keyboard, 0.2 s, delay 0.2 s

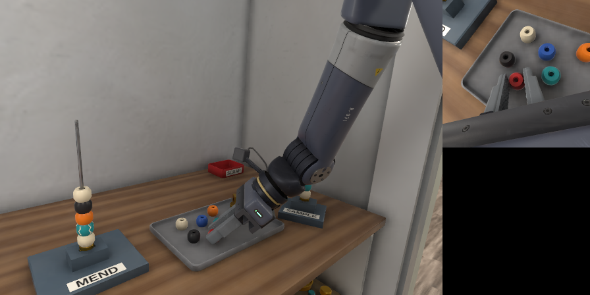R 0 291 489, -71 70 7, 9 -1 100, 24. Base. Camera 314, 1 24 97, 100 -4 0

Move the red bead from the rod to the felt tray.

> d1 z11
